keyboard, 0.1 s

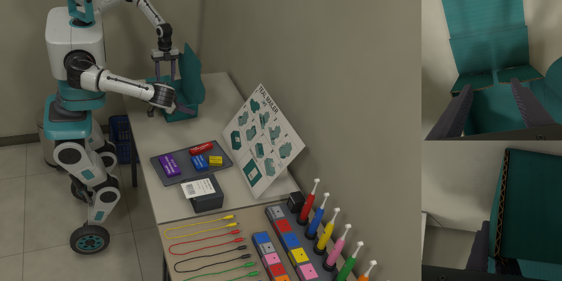R 14 1155 1545, 77 54 34, -40 0 92, 9. L -127 1114 1736, 5 99 -10, 92 -1 38, 64. Base. Camera 1997, 6 65 76, 100 -9 0

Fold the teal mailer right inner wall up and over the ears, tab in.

R> f4 l1 x3 L> z2
